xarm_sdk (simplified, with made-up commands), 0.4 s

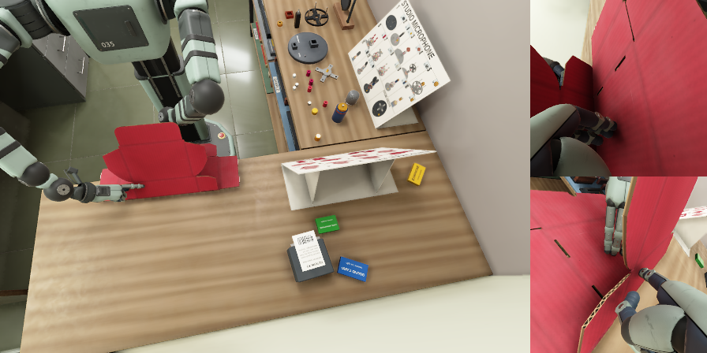R 466 -160 842, 0 -3 -100, -5 100 -3, 0, tips 25 70 74, 26 123 78, 4 30 61, -8 27 56. L 369 7 811, 47 22 -86, -54 84 -8, 81, tips 10 11 103, 15 -90 104, 4 -90 106, -11 -91 102. Base. Camera 830 279 1754, -36 8 -93, 19 98 2
right.set_servo_cartesian([466.0, -160.3, 842.1, -178.1, 0.1, -177.2])
right.set_gripper_position(0)
right.move_thumb(25.2, 69.5, 73.5)
right.move_index(26.2, 123.3, 77.7)
right.move_middle(4.5, 29.9, 60.6)
right.move_ring(-8.0, 27.2, 56.3)
left.set_servo_cartesian([369.0, 7.2, 810.6, -174.6, 30.5, -144.6])
left.set_gripper_position(850)
left.move_thumb(10.3, 11.1, 102.7)
left.move_index(15.5, -90.0, 103.7)
left.move_middle(4.2, -90.0, 105.9)
left.move_ring(-10.5, -90.5, 102.0)
base.move(0.0, 0.0, 0.0)

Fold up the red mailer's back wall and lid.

right.set_servo_cartesian([445.6, -162.8, 842.2, -170.7, 0.0, -179.5])
right.move_thumb(25.1, 69.6, 73.5)
right.move_index(19.2, 119.1, 82.6)
right.move_middle(4.5, 29.9, 60.5)
right.move_ring(-8.0, 27.2, 56.1)
left.set_servo_cartesian([369.0, 9.5, 804.2, -175.8, 30.4, -145.5])
left.move_thumb(14.8, 9.1, 103.2)
left.move_index(20.7, -88.0, 104.7)
left.move_middle(5.9, -88.4, 106.4)
left.move_ring(-10.6, -90.4, 101.8)
